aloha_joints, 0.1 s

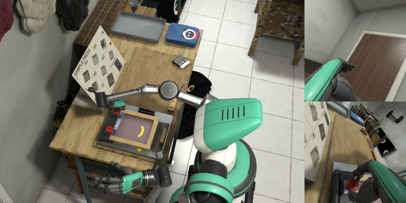R joints 114 7 -124 41 101 -112 144, 611 -211 94, 2 -2 -100, -49 -87 0, 30, tips 14 24 124, 25 66 126, 5 70 126, -10 43 56, -22 42 51. L joints 56 14 8 144 -11 -93 67, 451 326 458, 99 -12 -9, -15 -89 -44, 96, tips 15 12 123, 21 -106 124, 4 -106 125, -13 -107 122, -28 -104 102. Torso joints 223. Base. Camera 166 878 1640, 14 -61 -78, -96 -26 4
[0.984, 0.244, 0.136, 2.517, -0.195, -1.618, 1.164, 1.00, 0.015, 0.012, 0.123, 0.021, -0.106, 0.124, 0.004, -0.106, 0.125, -0.013, -0.107, 0.122, -0.028, -0.104, 0.102, 1.982, 0.131, -2.161, 0.721, 1.768, -1.949, 2.507, 0.31, 0.014, 0.024, 0.124, 0.025, 0.066, 0.126, 0.005, 0.070, 0.126, -0.010, 0.043, 0.056, -0.022, 0.042, 0.051, 0.223, 0.000, 0.000, 0.000]

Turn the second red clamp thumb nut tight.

[0.998, 0.245, 0.133, 2.513, -0.195, -1.626, 1.163, 1.00, 0.015, 0.012, 0.123, 0.021, -0.106, 0.124, 0.004, -0.106, 0.125, -0.013, -0.107, 0.122, -0.028, -0.104, 0.102, 2.106, 0.254, -2.191, 1.065, 1.672, -1.781, 2.328, 0.38, 0.014, 0.018, 0.124, 0.025, 0.073, 0.125, 0.005, 0.074, 0.125, -0.010, 0.042, 0.057, -0.021, 0.041, 0.052, 0.220, 0.000, 0.000, 0.000]
